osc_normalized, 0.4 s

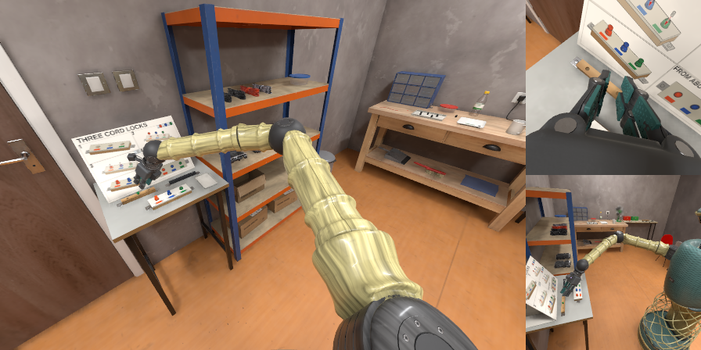R 1001 -63 86, 56 33 -76, 50 -87 -1, 22. Camera 120 -54 607, 65 -50 -57, -61 -79 0

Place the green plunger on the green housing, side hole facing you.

[0.157, 0.205, -0.115, -0.004, 0.008, -0.018, 0.61]
